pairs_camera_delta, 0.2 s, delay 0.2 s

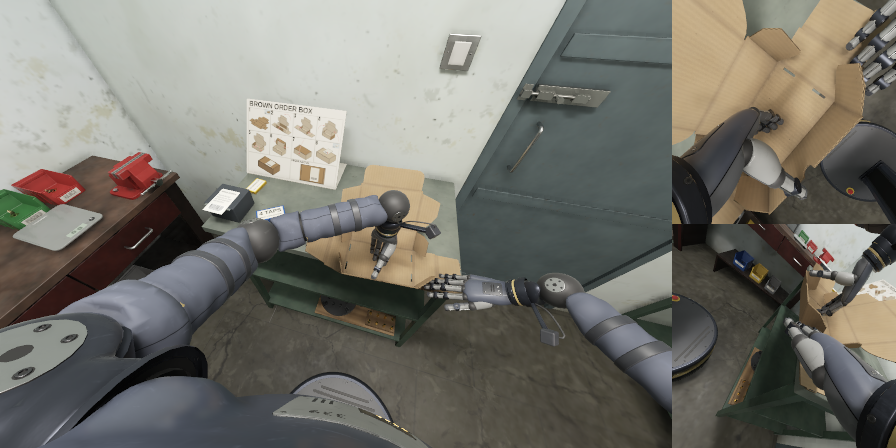R 354 235 637, -10 61 79, -93 -34 14, 30, tips 55 104 74, 27 144 97, 4 154 101, -16 144 98, -40 121 88. L 126 129 655, -30 92 26, -38 14 -91, 96, tips 15 12 123, 22 -105 123, 4 -105 125, -13 -107 122, -28 -104 102. Base. Head 15 50. Camera 1473, 0 -65 -76

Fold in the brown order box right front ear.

R: position x=-19 y=-43 z=+18 rotation rx=-0.1 ry=+0.1 rz=+0.2 grip=+1 thumb thumb_x=+0 thumb_y=+0 thumb_z=+0 index index_x=+0 index_y=+0 index_z=-1 middle middle_x=+0 middle_y=+0 middle_z=+0 ring ring_x=-3 ring_y=+1 ring_z=-2 little little_x=+0 little_y=+2 little_z=-3 | L: position x=-4 y=+10 z=+9 rotation rx=-2.5 ry=-0.9 rz=+0.8 grip=-1 thumb thumb_x=+0 thumb_y=+0 thumb_z=+0 index index_x=+0 index_y=+1 index_z=+1 middle middle_x=-2 middle_y=-26 middle_z=-7 ring ring_x=+0 ring_y=+0 ring_z=+0 little little_x=+0 little_y=+0 little_z=+0 | base forward=+0 left=+0 turn_left=+0.0
